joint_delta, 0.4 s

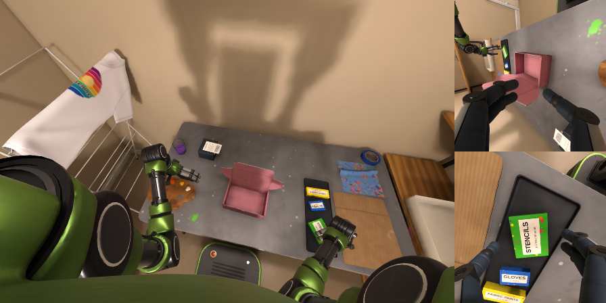R joints 37 -12 93 -21 -46 -146, 347 -456 839, -1 1 -100, -48 88 1, 99, tips 0 -59 146, 12 57 146, -12 57 147. L joints 25 -4 110 12 -107 -116, 413 245 1020, 1 -77 -64, 11 64 -76, 39, tips 0 29 145, 12 -27 146, -12 -28 146. Torso joints 791. Base. Camera 108 15 1785, 54 12 -83, 21 -98 0

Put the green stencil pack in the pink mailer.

R502498503502501498501t500500500i500500500m500500500 L500498503500497500501t500501501i500500500m500500500 B515502500
